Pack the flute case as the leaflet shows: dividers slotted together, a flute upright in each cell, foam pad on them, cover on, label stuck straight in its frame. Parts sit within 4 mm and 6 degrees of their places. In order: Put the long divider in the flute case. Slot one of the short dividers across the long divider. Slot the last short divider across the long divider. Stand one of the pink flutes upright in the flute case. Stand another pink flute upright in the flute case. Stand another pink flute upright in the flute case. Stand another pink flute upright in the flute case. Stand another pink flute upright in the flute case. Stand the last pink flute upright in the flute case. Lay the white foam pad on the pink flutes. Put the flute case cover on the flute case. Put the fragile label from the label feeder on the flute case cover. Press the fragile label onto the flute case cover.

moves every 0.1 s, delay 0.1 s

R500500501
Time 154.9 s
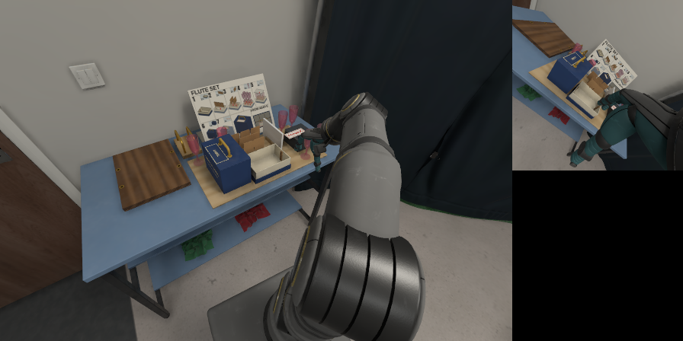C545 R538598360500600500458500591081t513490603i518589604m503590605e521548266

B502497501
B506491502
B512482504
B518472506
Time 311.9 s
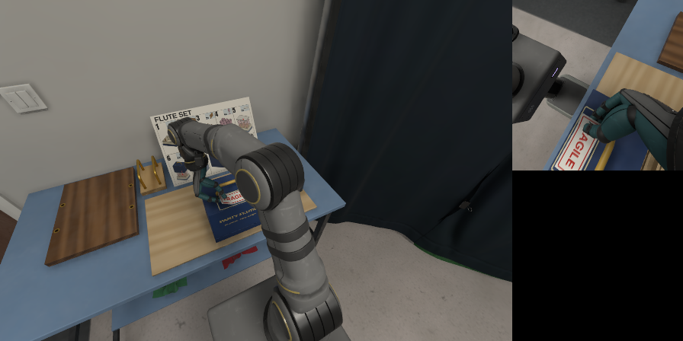C545 R473625344578561487438572469004t516526604i517543605m504542604e504560306

hold
R500499500502498507500
R500498498503496515500
R499497497504494522500t499500500
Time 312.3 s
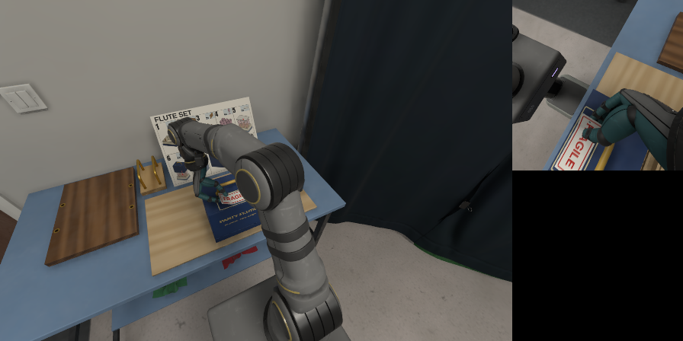C545 R473625344577563487437571469009t514521605i517543605m504542604e504560305

R499497496504492525500
R498498496504491527500
R497498496505491528500
R497498496504493528500
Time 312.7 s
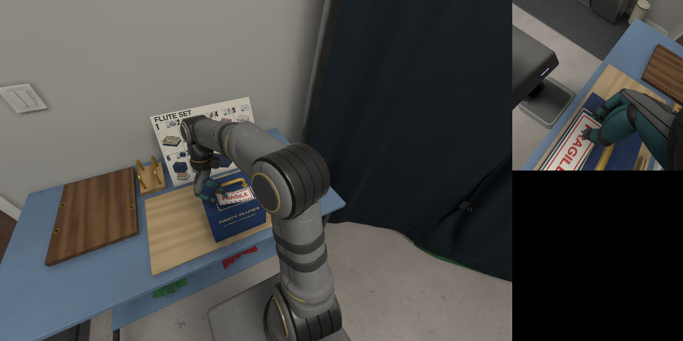C545 R472625343557582497422553465009t513521605i517543605m504542604e511554297

R496498496504494527500
R497498497503496525500
R498497497502497523500
R499497499501498515500
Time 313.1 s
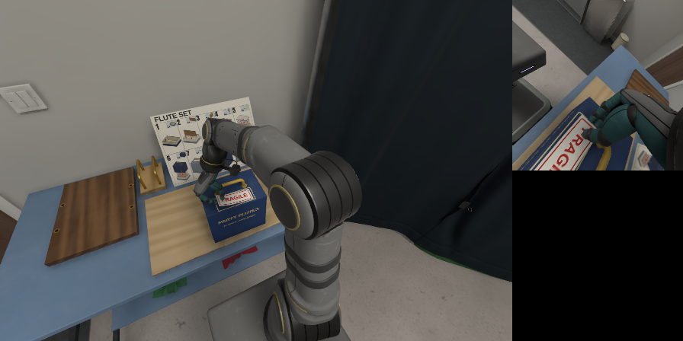C545 R469625342528596505412527461009t513521605i517543605m504542604e516551289

R499499500500499508500
R500500501
hold
hold
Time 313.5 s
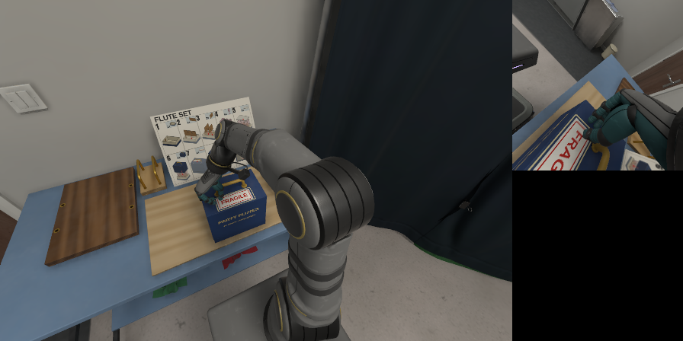C545 R468625342514599506410516460009t513521605i517544605m504542604e518550286

R504498501498500505500t500505499i500507500m499510501
R509497502495501510500t500504499i500510500m499511501
R513496503494501514500t500503500
R515496504493502514500
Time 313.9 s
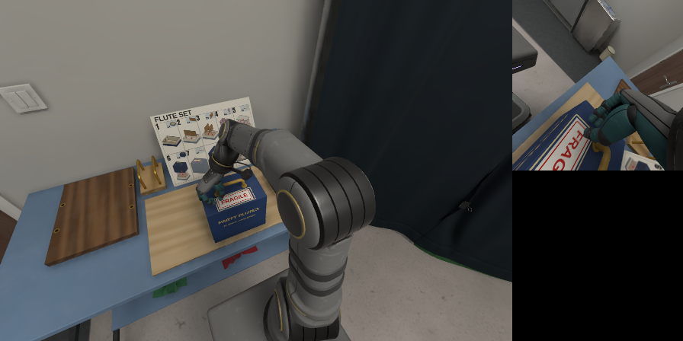C545 R469624342509599504409510460012t513524604i517548605m503549604e518550286

R524497509495501510500
R535498514
R543501519
R543504519
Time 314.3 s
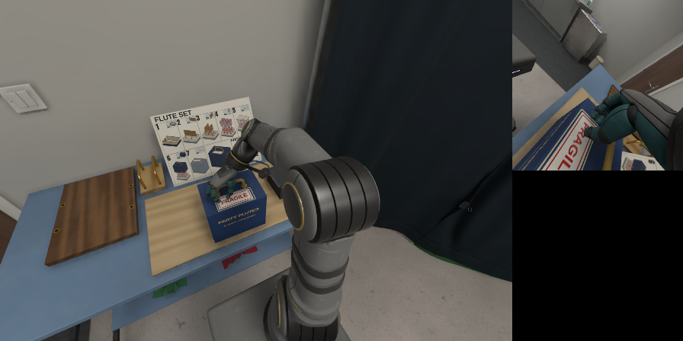C545 R477623344496600498408496461016t513525605i517553605m503553605e520550288

R534508515500500500500
R522510510
R511510505
R504508502
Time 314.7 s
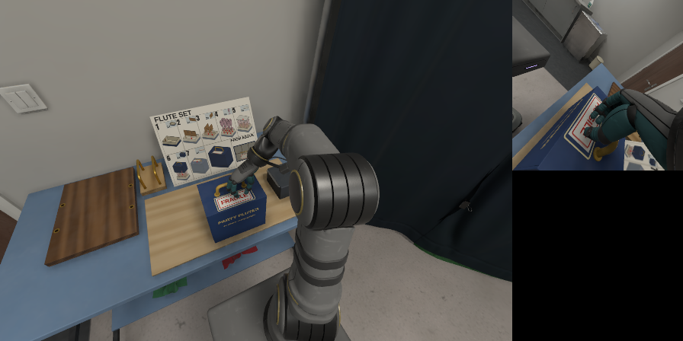C545 R489626349495600498408495461016t513525605i517553605m503553605e522551291

R501505501
hold
R498504500
R495503498
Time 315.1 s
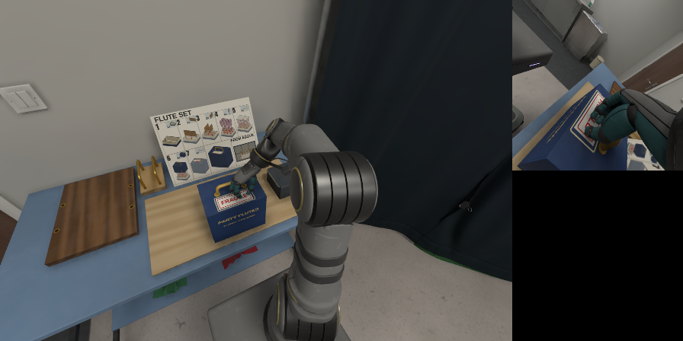C545 R490627350496600498408495461015t513526604i517553605m503553605e522551292

R490503496
R485503494
R481504493
R479504492
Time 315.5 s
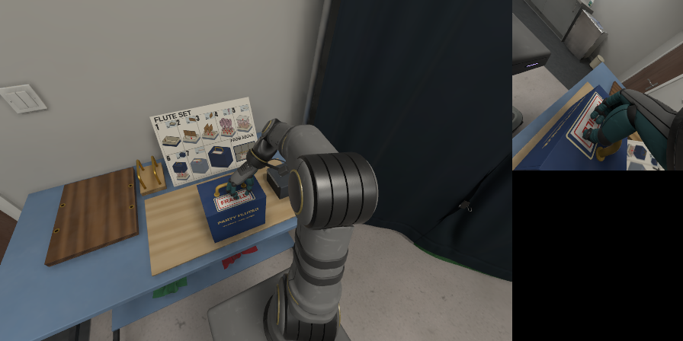C545 R487627349496600498408496461020t512521605i517553605m503553605e521551291

R478504492t501505499
R478504491t501507499
R479504491t501508498
R481504492t501509498
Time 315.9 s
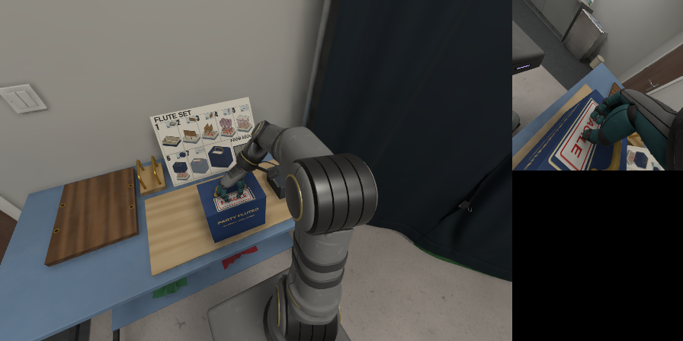C545 R480627346497600498408496461020t513521605i517553605m503553605e520551290

R484504494
R488504496t500508499
R493503498
hold
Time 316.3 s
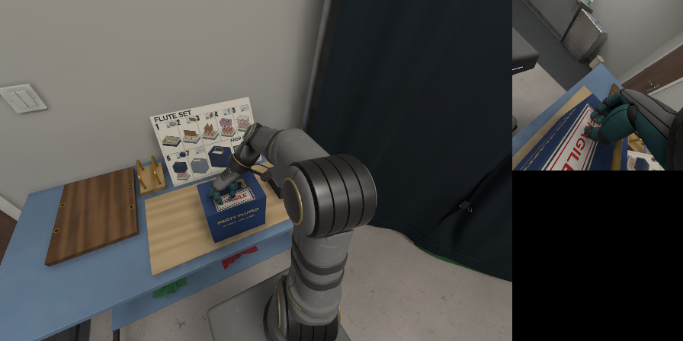C545 R476627344497600498408496461014t513526604i517553605m503553605e520551289

R497500499
R498497499t500502500
hold
Rt500498500
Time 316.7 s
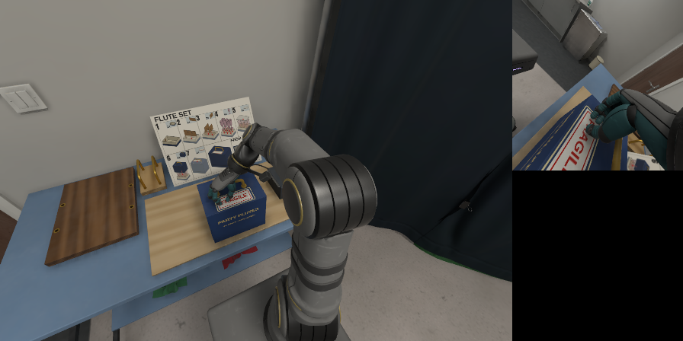C545 R475627343496600498408496461011t513530604i517553605m503553605e520550289

R500498501t500496500
R500499501
Rt500497501
R500498501t500495500i500503500m500503500
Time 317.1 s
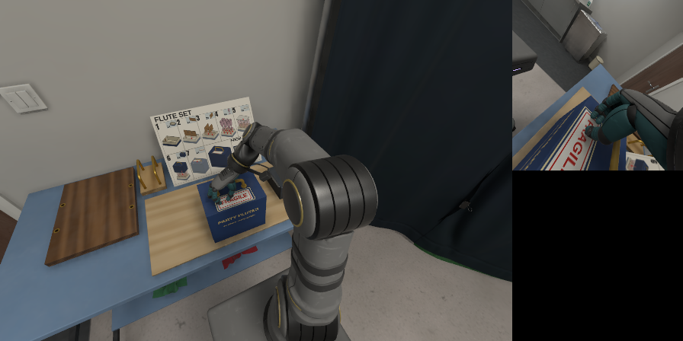C545 R475626344496600498408495461014t513526604i517553605m503553605e520550288

R500489500t500490500i500509500m500509500
R501477499t500486500i500514500m500514500
R503467494t500483500i500517500m500517500
R506462488t500481500i500518500m501518500
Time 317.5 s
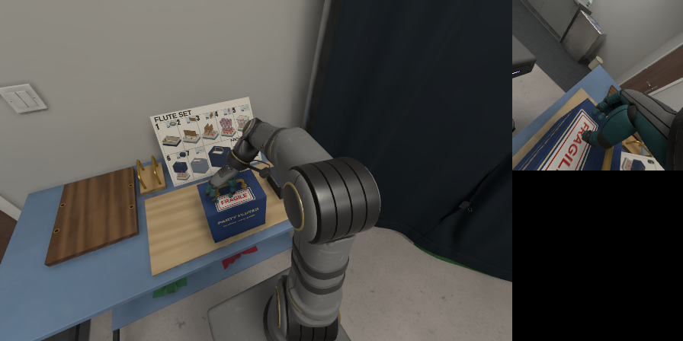C545 R475621343496600498408495461035t513516604i517563605m503563605e520550287

R510466477t500481500i500519500m501519500
R515472468t500481499i500515500m500518500
R518481461i500509499
R518488460i500505499
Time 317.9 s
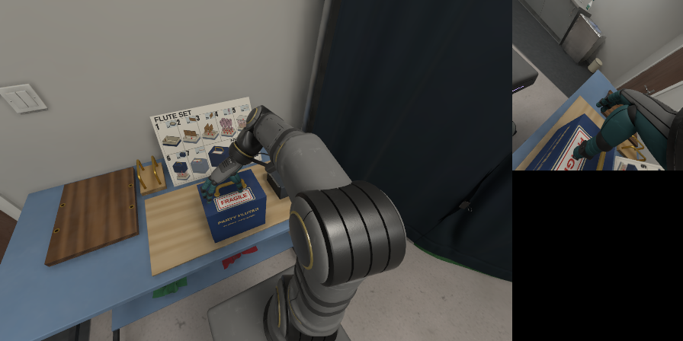C545 R479610335496600499408495461080t512493604i517585605m504586605e520549276

R515493466i500503499
R510496476
R506498487
hold
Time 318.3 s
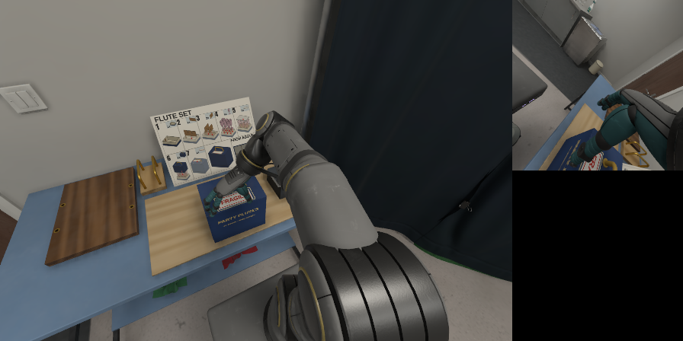C545 R484607324496600499408495461081t513489603i517587605m503589605e520550262

hold
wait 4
R500500502
hold
hold
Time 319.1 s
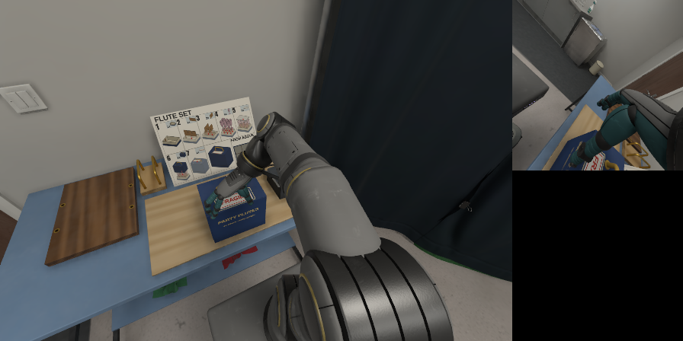C545 R484607323496600498408495461081t513489603i517587605m503589605e520550261

hold
hold
hold
hold
